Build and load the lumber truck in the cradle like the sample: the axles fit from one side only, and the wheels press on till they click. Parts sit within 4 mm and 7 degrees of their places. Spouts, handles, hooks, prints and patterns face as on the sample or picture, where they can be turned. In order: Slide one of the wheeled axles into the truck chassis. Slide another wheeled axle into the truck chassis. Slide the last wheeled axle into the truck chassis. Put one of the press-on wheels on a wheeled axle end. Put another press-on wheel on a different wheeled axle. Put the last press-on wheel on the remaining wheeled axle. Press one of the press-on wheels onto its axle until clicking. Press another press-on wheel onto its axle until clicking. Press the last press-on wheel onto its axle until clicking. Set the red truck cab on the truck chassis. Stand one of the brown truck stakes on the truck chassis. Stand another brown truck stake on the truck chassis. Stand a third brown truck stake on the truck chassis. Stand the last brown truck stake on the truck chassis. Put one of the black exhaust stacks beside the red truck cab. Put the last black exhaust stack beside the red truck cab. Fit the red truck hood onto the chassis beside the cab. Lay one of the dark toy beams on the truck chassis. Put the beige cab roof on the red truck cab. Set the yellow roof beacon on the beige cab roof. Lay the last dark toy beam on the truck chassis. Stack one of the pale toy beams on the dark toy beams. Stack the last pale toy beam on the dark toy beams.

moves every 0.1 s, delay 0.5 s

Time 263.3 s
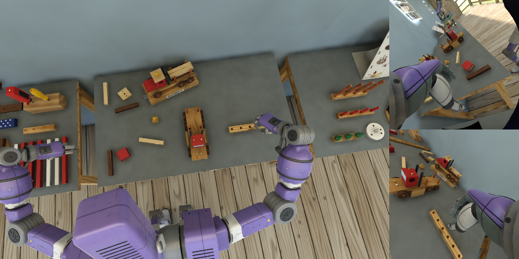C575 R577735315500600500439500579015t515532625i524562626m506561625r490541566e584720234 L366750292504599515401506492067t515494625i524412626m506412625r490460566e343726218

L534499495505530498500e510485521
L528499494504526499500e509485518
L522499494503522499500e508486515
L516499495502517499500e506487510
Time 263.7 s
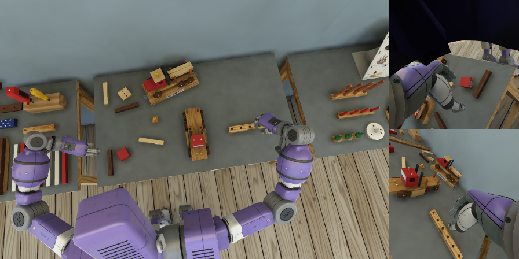C575 R577735315500600500439500579015t515532625i524562626m506561625r490541566e584720234 L388750294516596522412504547067t515494625i524412626m506412625r490460566e347721230

L512499496502512499500e505491508
L507499498501508500500e503494504
L503500499500504500500
hold
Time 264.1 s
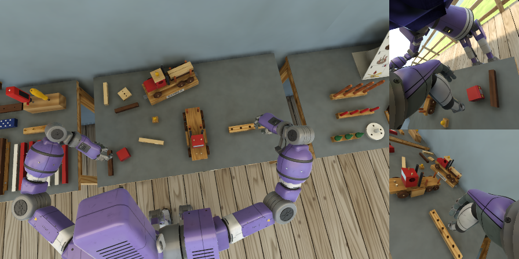C575 R577735315500600500439500579015t515532625i524562626m506561625r490541566e584720234 L400749292525595521434501575067t515494625i524412626m506412625r490460566e350715237

hold
hold
L500512500
L500525500
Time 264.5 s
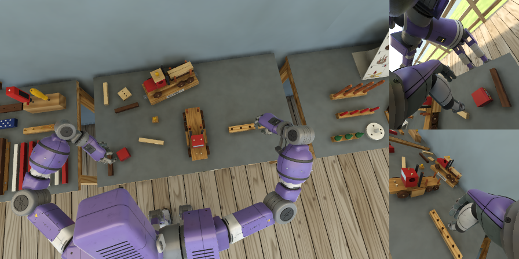C575 R577735315500600500439500579015t515532625i524562626m506561625r490541566e584720234 L404749291529594518447500585067t515494625i524412626m506412625r490460566e352712240

L500538500
L499543500
L500542500e501515498
L500538500e501511498
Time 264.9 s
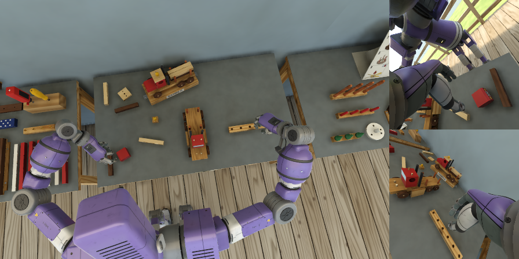C575 R577735315500600500439500579015t515532625i524562626m506561625r490541566e584720234 L404751291529594518447500585067t515494625i524412626m506412625r490460566e352712240

L500529500
L500521499
L500511500
hold
